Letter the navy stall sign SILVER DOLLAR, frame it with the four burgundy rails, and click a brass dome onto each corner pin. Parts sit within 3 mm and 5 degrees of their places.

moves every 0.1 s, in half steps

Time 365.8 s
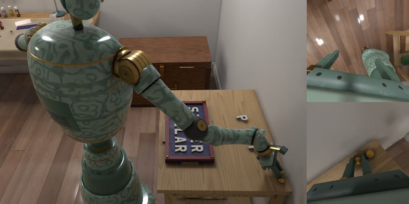C540 R627759430556579474457500409020e531685431 L387746609499600499585500447110e326668577

R498474500
R490450503502502500500
R461444511502512500500e468500453
R427452520500524500500e450520460
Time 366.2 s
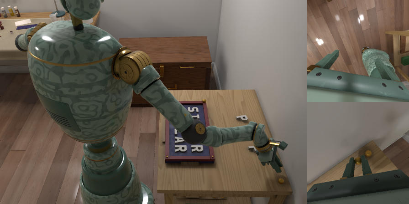C540 R623751431555579473454501411020e528684424 L387746609499600499585500447110e326668577

R406466524498530500500e442536477
R396478527498534500500e437546495
R394486527500536500500e437554511
R392490529500536500500e434558526
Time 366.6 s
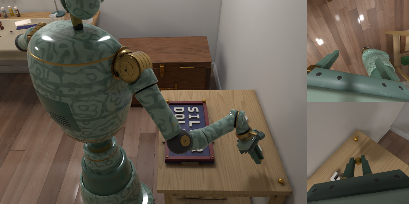C540 R605745436548579462438500422020e514694422 L387746609499600499585500447110e326668577

R392492529498536502500e433560540
R392492531498536502500e430560554
R392492531500536500500e425558565
R392492531500534500500
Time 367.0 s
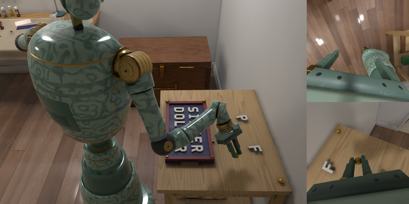C540 R582744443537579451420500440020e499706432 L387746609499600499585500447110e326668577

R396492531498534502500
R404494530498532502500
R424504525498526500500
R449514516500518500500
